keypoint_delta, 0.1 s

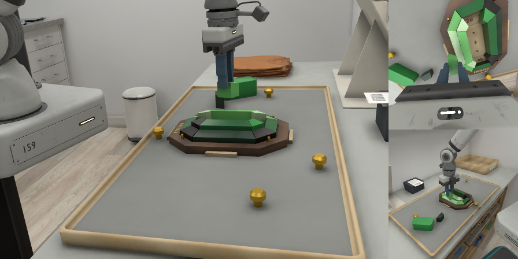R 55 226 887, 0 100 0, -48 0 -88, 21. Camera 340, -2 35 93, 100 7 0

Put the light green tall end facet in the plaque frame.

R518500471496501475504500522
